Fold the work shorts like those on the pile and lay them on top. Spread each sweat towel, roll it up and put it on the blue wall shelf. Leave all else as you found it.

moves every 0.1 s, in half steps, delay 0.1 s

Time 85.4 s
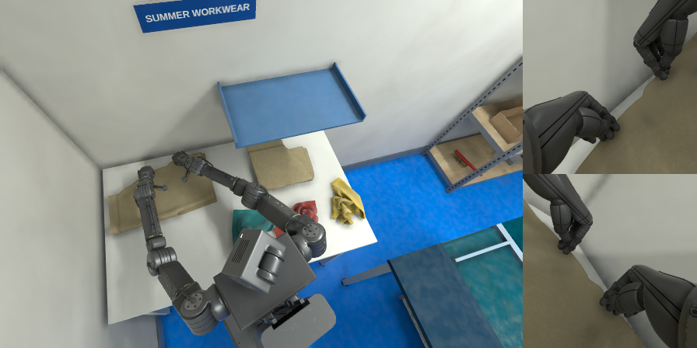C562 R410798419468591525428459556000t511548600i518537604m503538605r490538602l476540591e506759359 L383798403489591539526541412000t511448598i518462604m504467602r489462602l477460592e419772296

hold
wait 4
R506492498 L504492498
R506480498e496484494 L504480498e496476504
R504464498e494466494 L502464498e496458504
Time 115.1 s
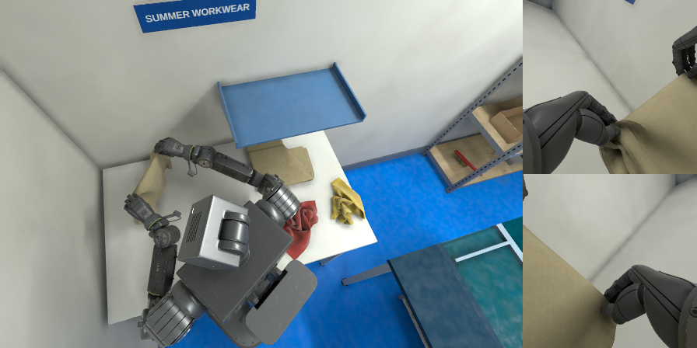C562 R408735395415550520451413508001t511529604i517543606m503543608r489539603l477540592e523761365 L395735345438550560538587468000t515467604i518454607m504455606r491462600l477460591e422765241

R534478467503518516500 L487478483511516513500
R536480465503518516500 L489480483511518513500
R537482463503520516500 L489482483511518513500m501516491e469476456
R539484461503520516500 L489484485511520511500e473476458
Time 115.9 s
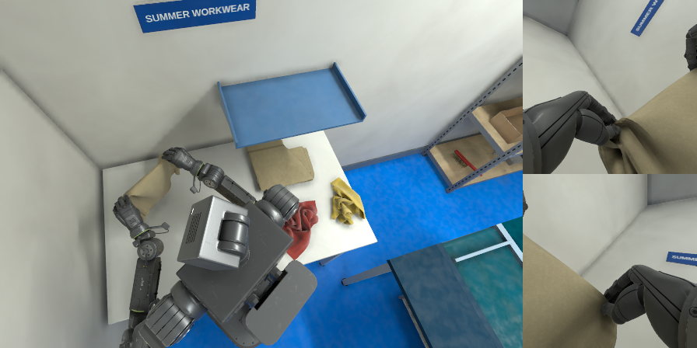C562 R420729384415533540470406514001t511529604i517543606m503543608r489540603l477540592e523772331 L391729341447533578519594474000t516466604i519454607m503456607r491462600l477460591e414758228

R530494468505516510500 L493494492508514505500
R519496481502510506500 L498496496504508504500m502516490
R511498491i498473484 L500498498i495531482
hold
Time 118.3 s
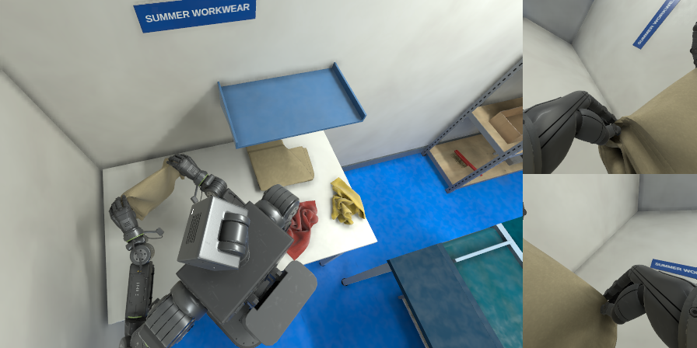C562 R425728379417528549476404514001t511529604i517543606m503543608r489540603l477540592e523772321 L390728340453528583514596476000t516466604i519454607m503456607r491462600l477460591e415758225

hold
hold
B494496493
B482489480
L508496499500500502500 B469482465
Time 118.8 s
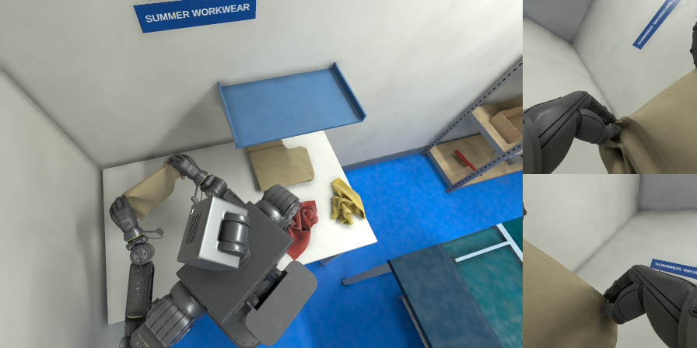C562 R427728380418528550476404514001t511529604i517543606m503543608r489540603l477540592e528772319 L391729342454528584515596476000t516466604i519454607m503456607r491462600l477460591e417758227

B460478455
B457476452
B460477456
B470483467
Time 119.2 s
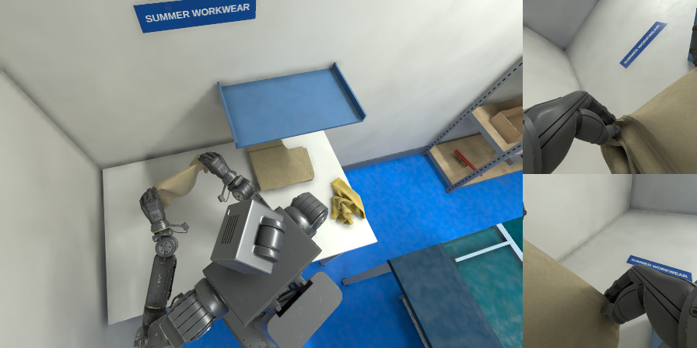C562 R464728384425527561479404517001t511529604i517543606m503543608r489540603l477540592e554772310 L423728351466527590510596474000t516466604i519454607m503456607r491462600l477460591e431758234

B484491482
Lt504459470 B495494492
B498487488
B494475476
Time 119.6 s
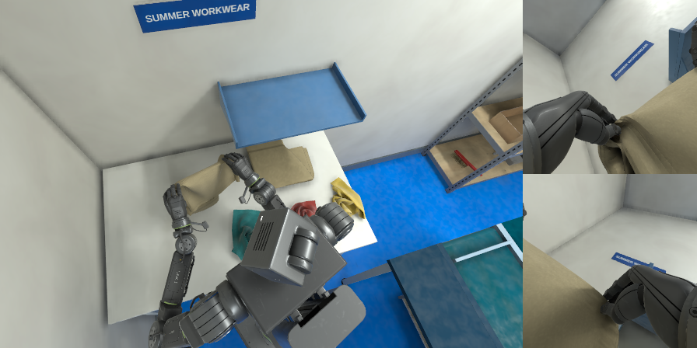C562 R476728384429528564479404518001t510529604i517543606m503543608r489540603l477540592e562772308 L434728353471528592509596474000t516466604i519454607m503456607r491462600l477460591e436758238

B489462465
B486451456
B483444450
B482442447
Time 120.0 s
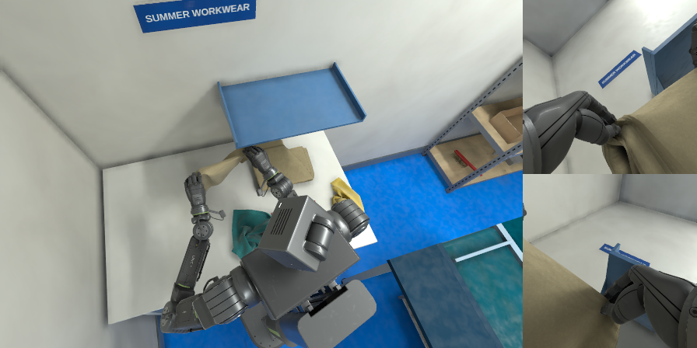C562 R508728397437528572482404521001t510529604i517543606m503543608r489540603l477540592e588772310 L463728371481528594506596473000t516466604i519454607m503456606r491462600l477460591e453758257

B482444447
B484448451
L496498494 B486454458
B490464467
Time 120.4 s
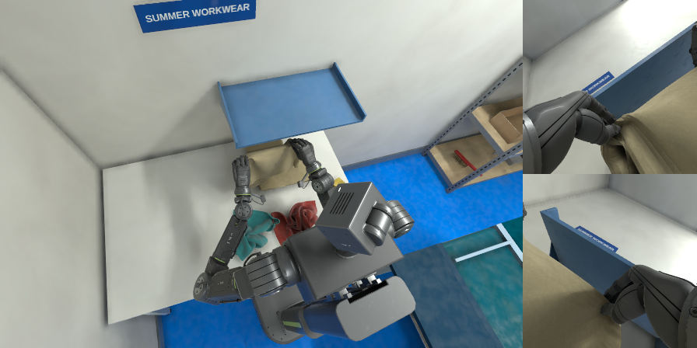C562 R553728406448528581485404523001t510529604i517543606m503543608r488540603l477540592e616772309 L504728388496528596501596472000t517466604i519454607m503456606r491462600l477460591e475758275

B493476477
B497489489
hold
hold
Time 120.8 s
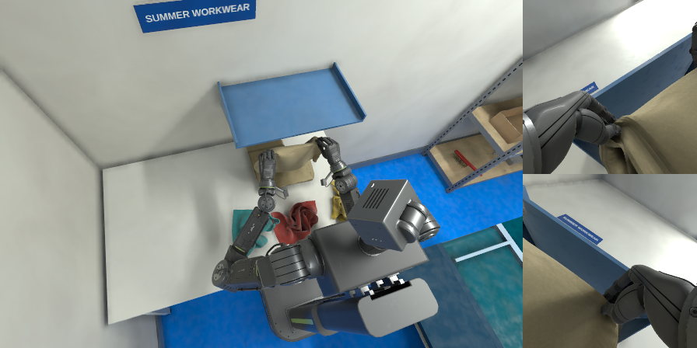C562 R570728408453528584487404524001t510529604i517543606m503543608r488540603l477540592e624772307 L520728392502528596500596472000t517466604i519454607m503456606r491462599l477460591e482758280

hold
hold
hold
hold
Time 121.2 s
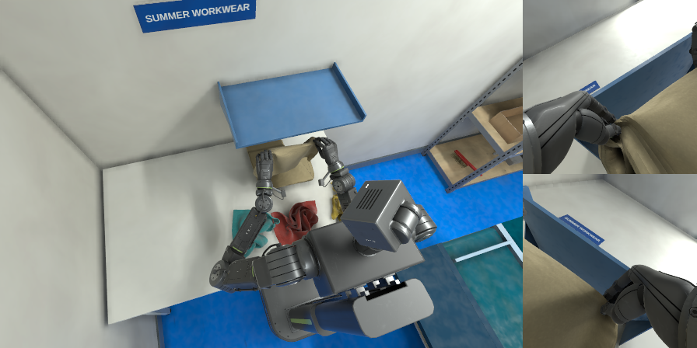C562 R568728408453528584486404524001t510529604i517543606m503543608r488540603l477540592e624772307 L519728392502528596500596472000t517466604i519454607m503456606r491462599l477460591e482758280

hold
hold
L502498498
hold
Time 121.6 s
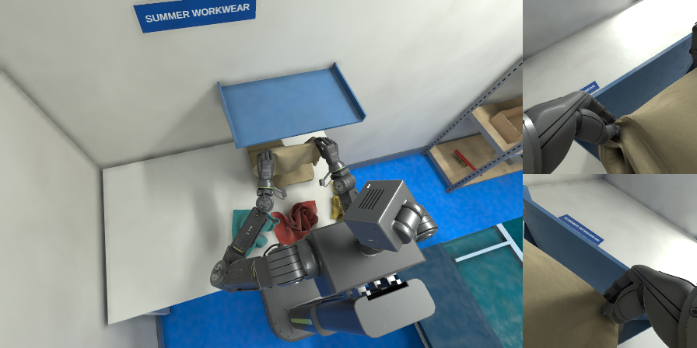C562 R568728408453528584486404524001t510529604i517543606m503543608r488540603l477540592e624772307 L519728392502528596500596472000t517466604i519454607m503456606r491462599l477460591e482758280

R504498498
hold
hold
hold
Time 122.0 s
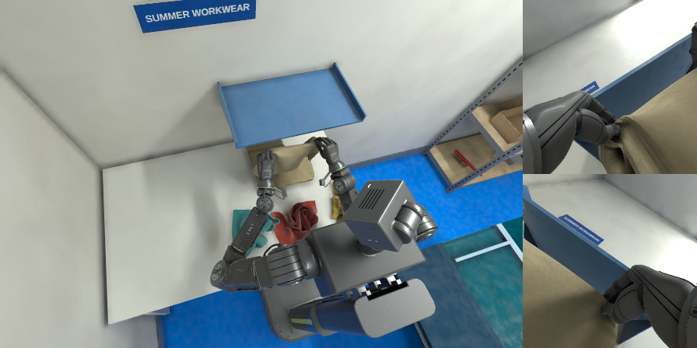C562 R568728408453528584486404524001t510529604i517543606m503543608r488540603l477540592e624772307 L519728392502528596500596472000t517466604i519454607m503456606r491462599l477460591e482758280

hold
hold
hold
hold
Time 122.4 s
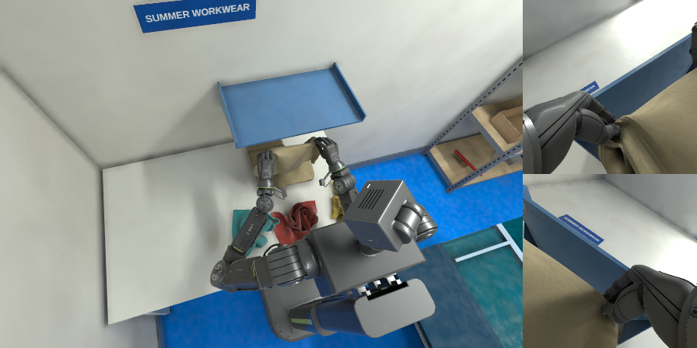C562 R568728408453528584486404524001t510529604i517543606m503543608r488540603l477540592e624772307 L519728392502528596500596472000t517466604i519454607m503456606r491462599l477460591e482758280

hold
hold
hold
hold
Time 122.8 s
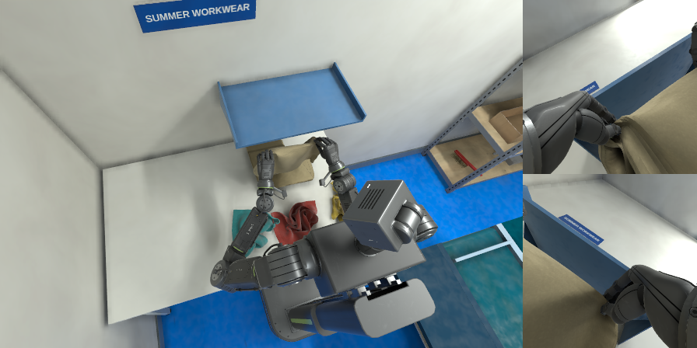C562 R568728408453528584486404524001t510529604i517543606m503543608r488540603l477540592e624772307 L519728392502528596500596472000t517466604i519454607m503456606r491462599l477460591e482758280

hold
hold
hold
hold
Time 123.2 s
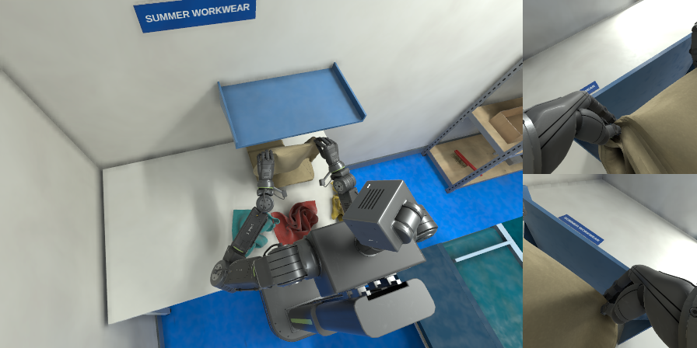C562 R568728408453528584486404524001t510529604i517543606m503543608r488540603l477540592e624772307 L519728392502528596500596472000t517466604i519454607m503456606r491462599l477460591e482758280

hold
hold
hold
hold
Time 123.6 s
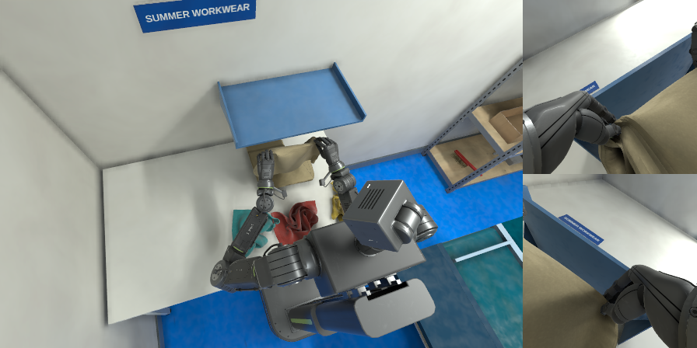C562 R568728408453528584486404524001t510529604i517543606m503543608r488540603l477540592e624772307 L519728392502528596500596472000t517466604i519454607m503456606r491462599l477460591e482758280

hold
hold
hold
hold
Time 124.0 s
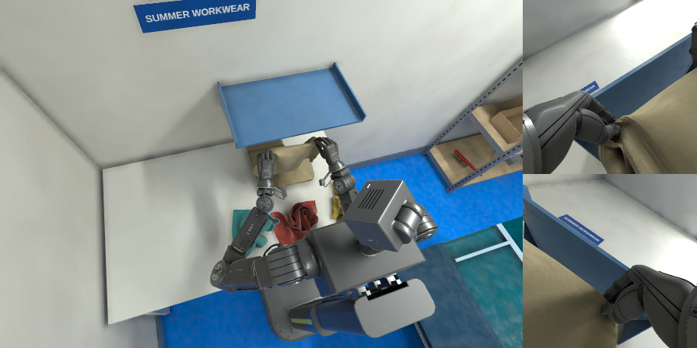C562 R568728408453528584486404524001t510529604i517543606m503543608r488540603l477540592e624772307 L519728392502528596500596472000t517466604i519454607m503456606r491462599l477460591e482758280

hold
hold
R501500510 L499498510500498500500
R498500524 L496500524502496500500
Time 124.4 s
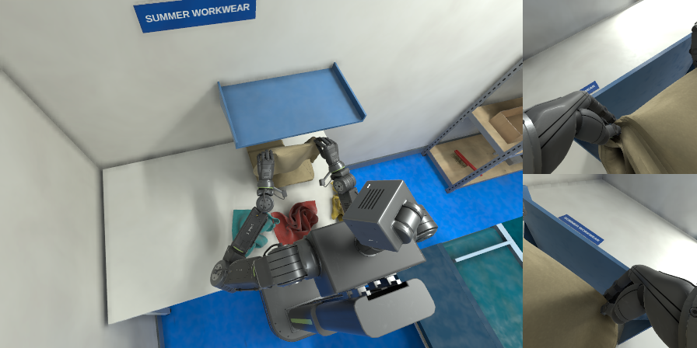C562 R568728408453528584486404524001t510529604i517543606m503543608r488540603l477540592e624772308 L519728392501528596500596472000t517466604i519454607m503456606r491462599l477460591e482758281

R493500547502500502500 L491500547502494500500
R490500561 L489502563502492500500
R489500571 L485500573502490502500
R489500575 L485500575502490502500e525504566
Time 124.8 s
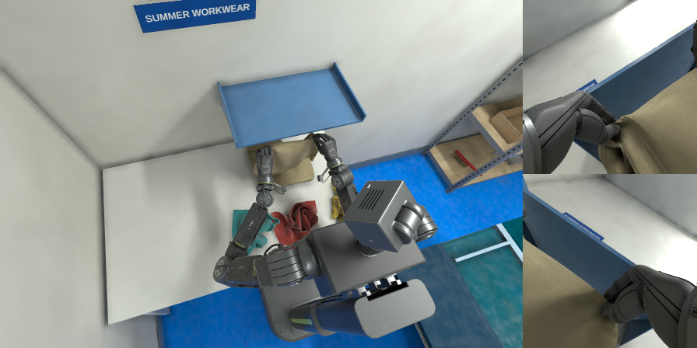C562 R567728415453527584487404524001t510529604i517543606m503543608r488540603l477540592e623772317 L517728400498527596501596473000t517466604i519454607m503456606r491462599l477460591e486760288

R487500575 L485500575502490502500e523500567
R485498575502502502500 L483498575502492500500
R485498573 L483498575502492500500
R485498575 L481498576500492500500
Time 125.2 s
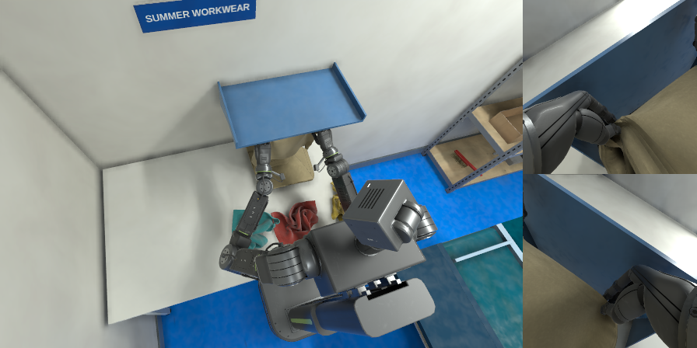C562 R564729428453526584487404523001t510529604i517543606m503543608r488540603l477540592e620770328 L514729413494526596502597474000t517466604i519454607m503456606r491462600l477460591e490760299

R485498575 L481498576500492500500
R483498575 L481498576
R483498575 L479498576500494500500e525484566
R483498573 L479498576500494500500e525480566
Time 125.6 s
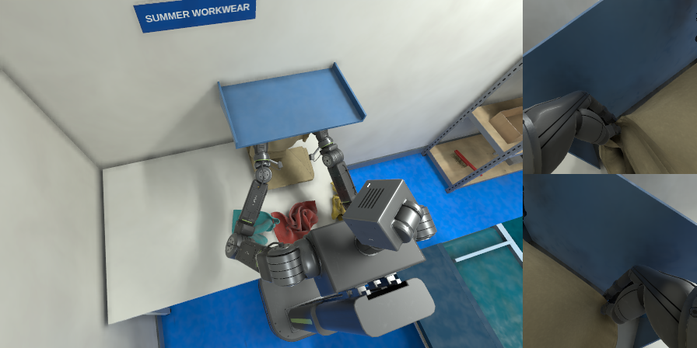C562 R561729441453526585488403523001t510529604i517543606m503543608r488540603l477540592e619766340 L511729426490526596503597474000t517466604i519453607m503456606r491462600l477460591e495759310

R483496573 L479498576500494500500e523474569
R483496573500502500500 L479498574500494500500
R487496563 L482498561500494500500
R489496549 L485496547
